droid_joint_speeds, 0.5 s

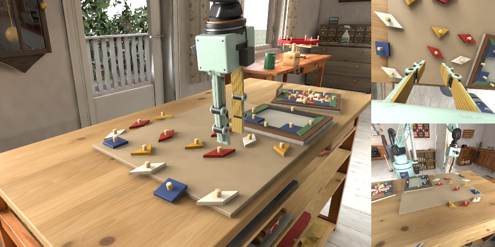R joints -50 38 102 -6 47 53, 517 548 932, -1 -14 -99, 3 -99 14, 56. Torso joints 84. Camera 152 1123 1198, 63 -70 -35, -75 -67 -2

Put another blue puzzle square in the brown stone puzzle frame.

[-0.19, 0.33, -0.75, -0.02, 0.52, 0.13, 0.68, 0.000]
